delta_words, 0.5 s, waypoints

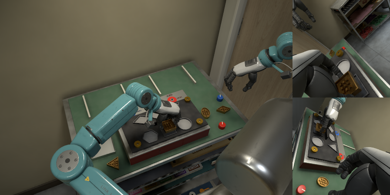R 329 638 634, 0 100 1, -97 -1 24, 36, tips 15 21 124, 23 73 125, 6 73 125. L 62 726 532, -1 100 1, -92 0 -38, 26, tips 15 -18 124, 15 -74 125, 6 -45 63. Base. Camera 1683, -2 73 68, 100 3 0

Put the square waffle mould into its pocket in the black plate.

R right 0 open 1t500500500i500500500m500500500 L left 1 down 10 near 1 cw 1 close 15t501490498i501510499m500500500 B500500500
